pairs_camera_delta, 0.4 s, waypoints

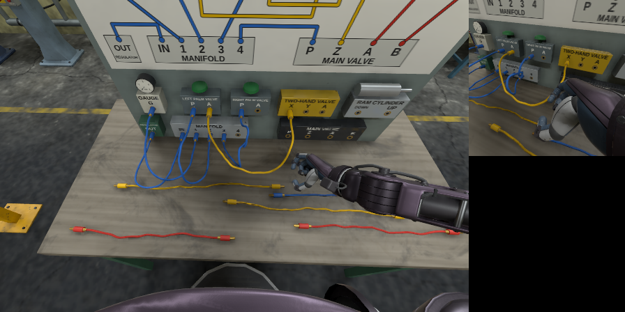R 149 52 533, -58 42 70, 5 -84 54, 17, tips 14 19 91, 14 60 91, 5 36 62, -9 34 55, -18 32 51. Base. Head 2 56. Camera 1446, 0 -56 -83

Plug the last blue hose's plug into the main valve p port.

position x=+49 y=+42 z=+95 rotation rx=+0.0 ry=+0.6 rz=+0.2 grip=+1 thumb thumb_x=+0 thumb_y=+0 thumb_z=+0 index index_x=+0 index_y=+0 index_z=+0 middle middle_x=+0 middle_y=+0 middle_z=+0 ring ring_x=+0 ring_y=+0 ring_z=-1 little little_x=+0 little_y=+0 little_z=+0 | base forward=+0 left=+0 turn_left=+0.0
